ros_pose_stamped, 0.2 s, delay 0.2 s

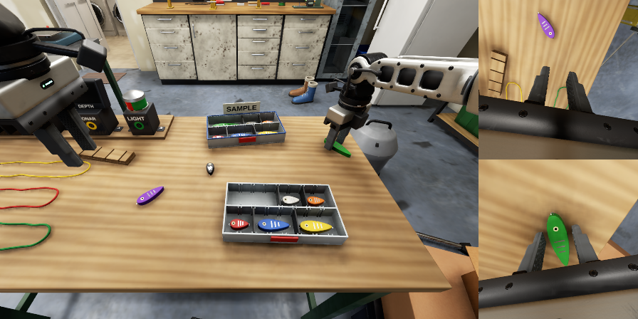R 594 -222 855, 0 0 -100, 62 -79 0, 40. L 320 280 1021, 0 0 -100, -100 -7 0, 27. Base. Head 6 45. Camera 121 9 1225, 71 8 -70, 11 -99 0
right_pose: {position: {x: 0.5942, y: -0.2223, z: 0.8554}, orientation: {x: -0.945, y: -0.327, z: 0.000, w: 0.002}}
right_gripper: {position: 0.0404}
left_pose: {position: {x: 0.3197, y: 0.2799, z: 1.0206}, orientation: {x: 0.733, y: -0.680, z: 0.000, w: 0.001}}
left_gripper: {position: 0.0267}
base: {forward: 0.0000, left: 0.0000, turn_left: 0.000}
head: {pan: 0.107, tilt: 0.779}

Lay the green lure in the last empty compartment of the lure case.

right_pose: {position: {x: 0.5951, y: -0.2213, z: 0.8604}, orientation: {x: -0.945, y: -0.327, z: 0.000, w: 0.002}}
right_gripper: {position: 0.0174}
head: {pan: 0.105, tilt: 0.778}
